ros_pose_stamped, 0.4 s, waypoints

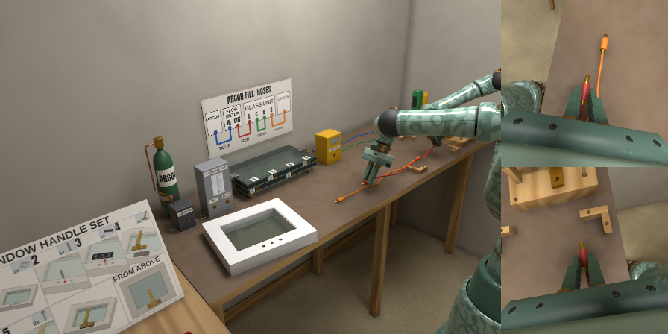R 507 -323 62, 2 -50 -87, -100 -4 0, 14. L 504 205 63, 3 49 -87, 100 -3 1, 14. Base. Camera -255 1276 749, 75 -50 -43, -59 -80 -9
right_pose: {position: {x: 0.5070, y: -0.3225, z: 0.0622}, orientation: {x: 0.697, y: -0.669, z: 0.185, w: 0.179}}
right_gripper: {position: 0.0138}
left_pose: {position: {x: 0.5039, y: 0.2051, z: 0.0631}, orientation: {x: -0.693, y: -0.674, z: -0.188, w: 0.174}}
left_gripper: {position: 0.0138}
base: {forward: 0.0000, left: 0.0000, turn_left: 0.000}

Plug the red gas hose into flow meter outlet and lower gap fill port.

right_pose: {position: {x: 0.5060, y: -0.2903, z: 0.0940}, orientation: {x: 0.775, y: -0.578, z: 0.206, w: 0.155}}
right_gripper: {position: 0.0001}
left_pose: {position: {x: 0.5035, y: 0.2064, z: 0.0956}, orientation: {x: -0.774, y: -0.579, z: -0.208, w: 0.151}}
left_gripper: {position: 0.0004}
base: {forward: -0.0001, left: 0.0001, turn_left: 0.000}
